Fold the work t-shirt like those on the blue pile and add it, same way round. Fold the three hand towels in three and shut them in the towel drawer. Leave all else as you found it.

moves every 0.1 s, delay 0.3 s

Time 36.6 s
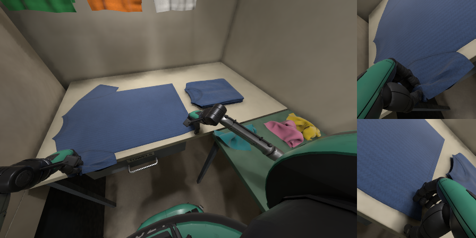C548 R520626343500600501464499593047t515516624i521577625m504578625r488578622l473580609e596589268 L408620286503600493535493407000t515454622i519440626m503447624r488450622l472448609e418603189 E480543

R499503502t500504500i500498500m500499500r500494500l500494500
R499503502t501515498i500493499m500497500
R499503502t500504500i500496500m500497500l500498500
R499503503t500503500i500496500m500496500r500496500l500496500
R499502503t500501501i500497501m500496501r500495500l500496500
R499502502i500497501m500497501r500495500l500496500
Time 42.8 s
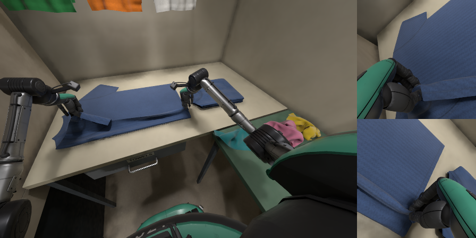C548 R509615373506599484465517592000t514541625i521552626m504551625r488547622l472549610e569585296 L388603341503600492535492407000t515454622i519440626m503447624r488450622l472448609e408585245 E480543

R497507509498500500500 L493519520
R497508508498500500500 L494520519
R497509508498500499500 L494522517
R498509507499500499500 L495522516
R498508506499500499500 L496519512
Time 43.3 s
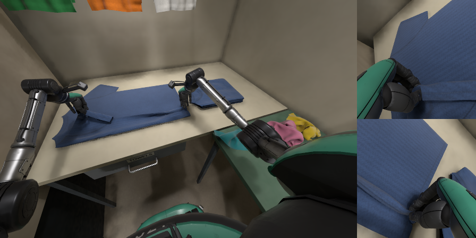C548 R507619378507598480465521591000t514541625i521552626m504551625r488547622l472549610e563582300 L384612353503600492535492407000t515454622i519440626m503447624r488450622l472448609e410579254 E480543

R499506504 L497514508
L498508504
R500501500500500500500
hold
hold
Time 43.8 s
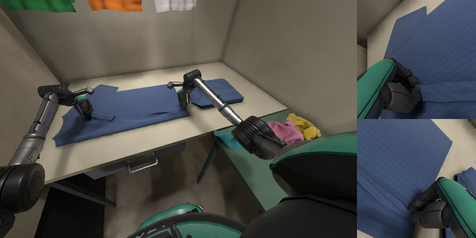C548 R506623382509597477466524591000t514541625i521552626m504551625r488547622l472549610e559581302 L382622360503600493535492407000t515454622i519440626m503447624r488450622l472448609e413573260 E480543

hold
R500500501502500501500t505535483 L500500501501500501500
R499500502505500502500t504528488i499484493m501494497r500502500l500502500 L499500502503500501500t502484493i501516494m501504498r500498500l500498500
R499499503507500503500t502509496i500498498m500502499r500507500l500507500 L499500503504500501500t501501500i502505498m501496500r500493500l500492500
R499499503507500503500t501501499i500500499m500501500r500506500l501504499 L499500503505500501500t499509502i501502499m501495501r500493500l499493500
R500500503506500502500t500494499i500508500m500507500r500510500l500508500 L499500503505500502500t498517502i500496499m500490501r500488500l500489500
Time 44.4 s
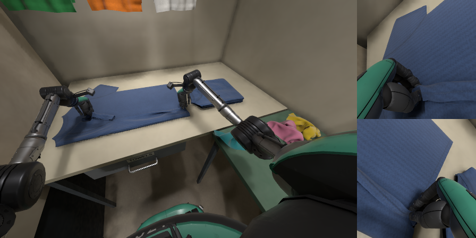C548 R506623382508597478466523591000t514541625i521552626m504551625r488547622l472549610e559581302 L382622361502600493535493407000t515454622i519440626m503447624r488450622l472448609e413573260 E480543

R499500503506500502500t501496499i499502499m500503500r500503500l500504500 L498501503504500502500t498513503i500499500m500495501r500496500l500496500
R499500503507500502500t501492499i499507498m500508500r500507500l500508500 L498501503504500502500t500511501i500494500m500493500r500493500l501493500
R499500503507500503500t500497500i500501499m500502500r500502500l500504500 L499501503504500502500t500503500i500498500m500498500r500497500l500497500
R499500503507500503500t500493500i500506500m500506500r500508500l500507500 L499500503505500502500t501506500i500492500m500493500r500492500l500492500
R499500503507500502500t500496501r500505500l500505500 L499499503505500501500t500501500i500498500m500498500r500498500l500498500
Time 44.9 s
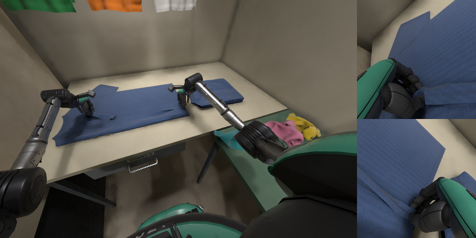C548 R505623384504599489465512593005t515538624i521558626m504557625r488557622l472557609e562584299 L381622363500600501535501406014t515468624i521439625m504438625r488439622l472437609e413576258 E480543

R499500503507500502500t500491500i500509500m500509500r500509500l500509500 L499500503505500501500t500506500i500494500m500494500r500494500l500494500
R499501502506500502500t500488500i500512500m500512500r500512500l500511500 L499501503504500501500t500510500i500490500m500490500r500490500l500490500
R499500502t500487500i500513501m500513501r500513500l500513500 Lt500510500i500489500m500490500r500490500l500490500
R499500501501500501500l500510500 L500500501501500501500i500493500r500493500
Rt500495500i500504500m500504500
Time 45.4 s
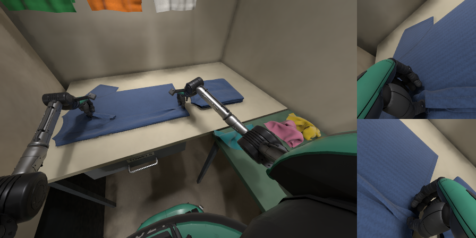C548 R505624386500600502465498594021t515529624i521565625m504565625r488565622l472567609e565587296 L380623365497600509535510407026t515474625i521433625m504432625r488432622l472430609e413579257 E480543

R500500499
hold
L500499500
R499500501 L500499502502500500500
R498500503501500500500 L499498505504500501500
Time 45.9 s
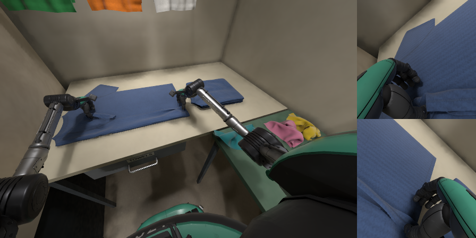C548 R504624387498600505465495593046t515516624i521578625m504578625r488578622l472580609e566587295 L380623365495599511535512407046t515484625i521422625m504422625r488422622l472420609e413579256 E480543

R496499506 L498498509507500503500
R495499507502500501500 L498497512509500504500
R495499508502500501500 L498497512510500504500
R495499509502500501500 L497497512511500504500
R495498509 L496497513511500504500
